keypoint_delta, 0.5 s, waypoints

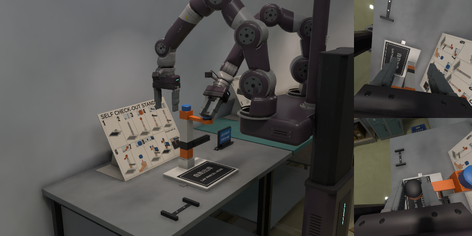R 116 401 1473, -45 71 -55, -77 1 64, 36. L -44 351 1401, 0 100 0, -84 0 55, 67. Base. Camera 676, 0 27 96, 100 1 0

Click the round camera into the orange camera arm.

R501508500470501523526499477 L500500500500500500500500500 B500500500
